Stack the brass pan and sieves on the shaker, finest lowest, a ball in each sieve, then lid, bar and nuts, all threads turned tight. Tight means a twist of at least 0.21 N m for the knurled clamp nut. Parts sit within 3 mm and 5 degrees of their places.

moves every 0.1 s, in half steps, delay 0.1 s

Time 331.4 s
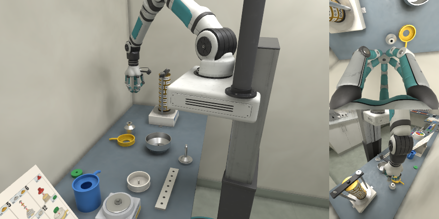C524 R453614584500600499405500470024t500479646i520494647m512516646r489516647l481494646e497483523

R542464545500460500500
R542462545502462499500
R544462544502462499500
R544462544500462500500
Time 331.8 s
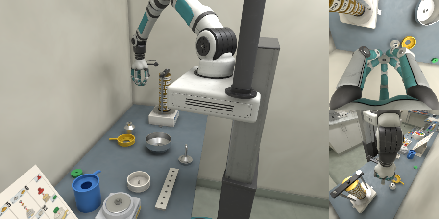C524 R463605596500600500419500441024t500479646i520494647m511516647r489516646l481494646e504481526

R545462542500462500500l510505495
R544462541500462500500
R543462542500462500500
R544462544500462500500
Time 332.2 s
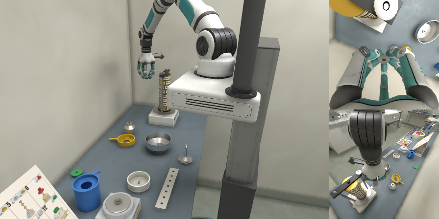C524 R472599604500600499436500423024t500479646i520494646m511516646r489516646l480494647e508480527

R545464542502462499500
R545464542502462499500
R544462544500462500500
R546462544500462500500
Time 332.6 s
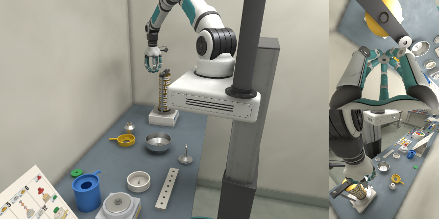C524 R481591614501600500461500408024t500479646i520494646m511516646r489516646l480494647e513480530

R553470554500464500500
R560478566500470500500
R561492571502482499500
R555502565502492499500
